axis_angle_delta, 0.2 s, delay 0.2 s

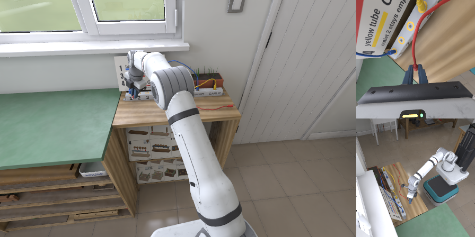R 767 225 90, 23 22 -95, -72 -61 -32, 12. Camera 6 134 566, 73 -14 -66, -19 -98 0

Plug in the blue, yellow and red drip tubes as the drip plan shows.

position: 2.9 -3.3 0.8; rotation: -0.61 -0.53 0.59 25.2; gripper: 0.0
